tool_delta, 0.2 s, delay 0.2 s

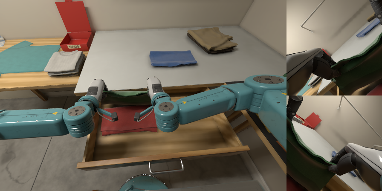R 34 400 344, -5 85 53, -8 -53 84, 0, tips 16 35 125, 22 50 125, 8 50 126. L -174 399 332, -4 85 53, 7 53 -84, 2, tips 16 -34 125, 22 -51 126, 2 -51 126. Base. Head -5 52. Camera 1288, 0 79 61, 100 0 0

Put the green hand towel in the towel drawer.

R500473506497500500500t504537481i496476487m497488492 L500528506503500500498t504460481i497525487m503512493
